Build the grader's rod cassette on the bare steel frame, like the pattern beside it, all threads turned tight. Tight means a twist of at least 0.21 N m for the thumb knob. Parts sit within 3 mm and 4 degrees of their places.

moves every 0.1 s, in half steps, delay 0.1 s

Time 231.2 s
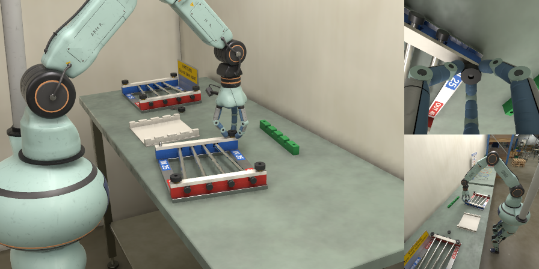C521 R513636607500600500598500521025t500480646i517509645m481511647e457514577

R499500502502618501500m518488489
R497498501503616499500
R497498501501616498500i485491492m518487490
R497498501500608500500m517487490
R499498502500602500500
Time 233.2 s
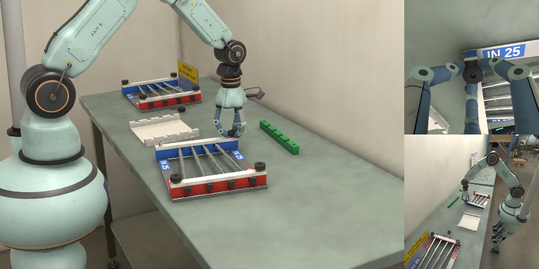C521 R513636607500600500457500410022t500482645i519507645m484510646e457514577

Rt500507497i488497495m507492496
R500496500t500499500i499500500m500500501
Rt500498500i501501500m498501500
Rt500496500i502502500m496502500
Rt500496500i502502500
hold
Rt500498500i501502500m497501500
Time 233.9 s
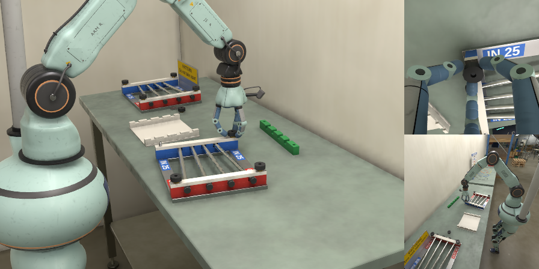C521 R513635607500600500456501410030t500477646i523509646m481512646e457514577

R500496500t500498500i500503500m497501500
R499478504500496500500t500498501i500503501
R494460511501488498500t500498501i500503501
R481466538503458491500m499501501
R469482566505428485500i500501500
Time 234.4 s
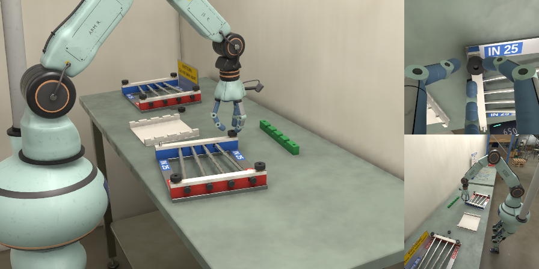C521 R512630609502600501463502407036t500474646i523513647m478513646e454512577

R464492581504410480500t500499500
R463494585504406476500
R461496584505406474500
R462496587503404473500m499500500
R466498588500404475500
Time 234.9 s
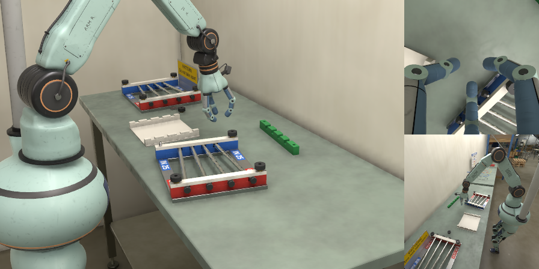C521 R503628631517598513546504411038t500473646i523513647m477514647e445507582

R468500588496406475500
R467502590491406476500
R467500590489406477500
R467500592486404480500
R466502590482404483500
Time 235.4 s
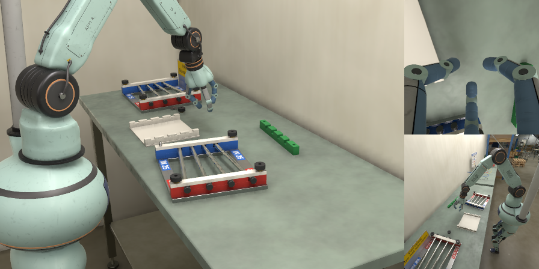C521 R494628656521595525597483481038t500473646i523513647m476514647e440509591

R462504588480404485500
R460504588477404488500t500499500
R459502583473406493500
R459502579472406495500
R461504578475408498500
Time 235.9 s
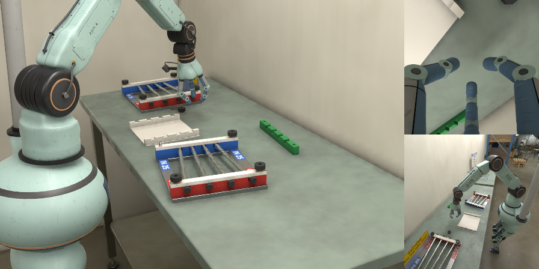C521 R482628679511598518571480567039t500472646i523513647m476514647e439518604

R467508578477412501500
R471508575478418501500
R474508569482424502500
R476512564489430502500
R478520558491436501500
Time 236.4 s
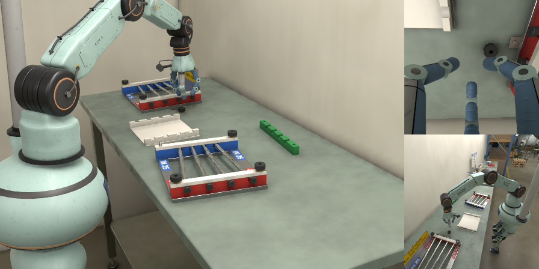C521 R474630698501600503502497600039t500472646i523513647m476514647e438537621

R485530539496458501500
R491538520497478501500
R498526506
hold
hold
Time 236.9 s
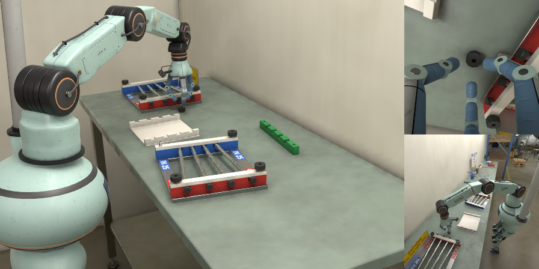C521 R470637705500600499474501597039t500472646i523513647m476514647e437554629

hold
R499522504
R496544507502500501500
R496550505
R499540502
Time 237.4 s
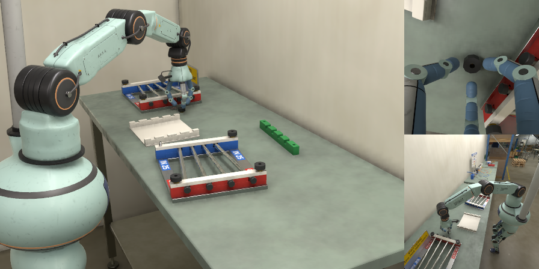C521 R470643706500600500475500597039t500472646i523513647m476514647e437556629

R500524500
R500508500
hold
Rt500505500i495497500m505497500
hold
Rt500505500i495497500m505497500
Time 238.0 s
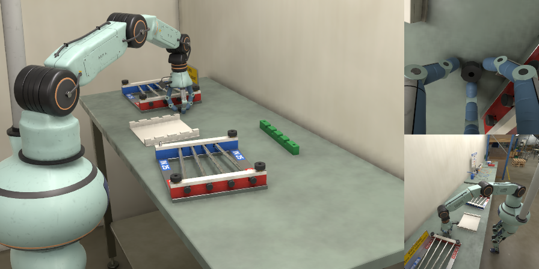C521 R470648706500600500475500597037t500473646i523513647m477513647e437559630

Ri499500499m501499499
Rt500504499i494497498m506497498
Rt500506498i491495496m508495496
Rt500504498i493496497m507496497
Rt500505498i493496497m507496497
